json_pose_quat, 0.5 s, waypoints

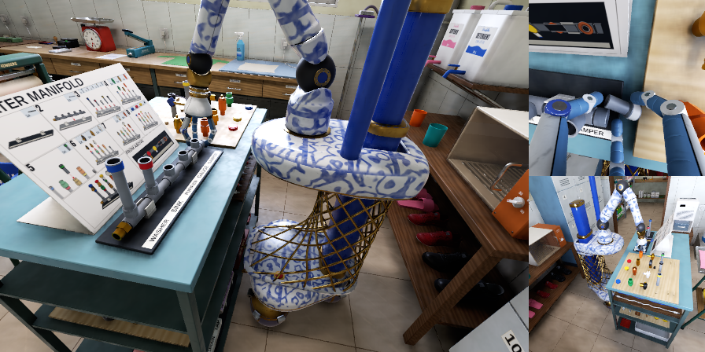R 422 42 838, 7 15 -99, -45 -88 -17, 46, tips 0 -31 147, 27 16 147, -27 16 147. Base. Camera 99 754 1235, 9 -81 -58, -99 -16 6
{"arm": {"position": [0.422, 0.042, 0.838], "rotation": [0.084, -0.969, 0.234, -0.018], "gripper": 0.046, "thumb": [0.000, -0.031, 0.147], "index": [0.027, 0.016, 0.147], "middle": [-0.027, 0.016, 0.147]}, "base": [0.000, 0.000, 0.000]}

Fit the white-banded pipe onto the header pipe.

{"arm": {"position": [0.423, 0.043, 0.830]}}
